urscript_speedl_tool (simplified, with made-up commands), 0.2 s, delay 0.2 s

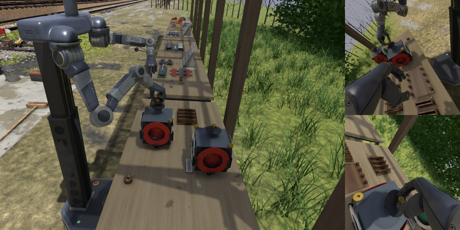R -59 561 1164, 6 100 1, 88 -6 48, 13, tips 16 32 123, 24 60 125, 7 59 125, -11 43 56, -22 42 51. L -145 537 1545, 0 100 0, -16 0 99, 34, tips 15 -22 124, 24 -71 125, 7 -72 125, -10 -40 66, -22 -39 60. Base. Camera 841, 2 48 87, 100 -5 0

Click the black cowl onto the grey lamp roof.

right: speedl(in_tool([-0.003, -0.001, 0.027, 0.00, 0.00, 0.00]), a=5)
right: rq_move(255)
right: set_thumb([0.000, 0.000, 0.000])
right: set_index([0.000, 0.000, 0.000])
right: set_middle([0.000, 0.000, 0.000])
right: set_ring([0.000, 0.000, 0.000])
right: set_little([0.000, 0.000, 0.000])
left: speedl(in_tool([0.000, 0.000, 0.000, 0.00, 0.00, 0.00]), a=5)
left: rq_move(164)
left: set_thumb([0.000, 0.000, 0.000])
left: set_index([0.000, 0.000, 0.000])
left: set_middle([0.000, 0.000, 0.000])
left: set_ring([0.000, 0.000, 0.000])
left: set_little([0.000, 0.000, 0.000])
set_base([0.000, 0.000, 0.00])
